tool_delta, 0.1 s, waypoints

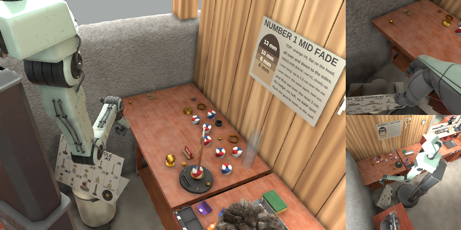R -275 1072 1111, -47 88 -12, 68 44 58, 37, tips 20 19 149, 20 98 150, 8 53 90, -13 48 79. Base. Camera 1836, 3 64 77, 100 -5 0

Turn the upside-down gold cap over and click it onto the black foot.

R408524411485483537482t500508500i500486500m500499501r500500500 B500500500
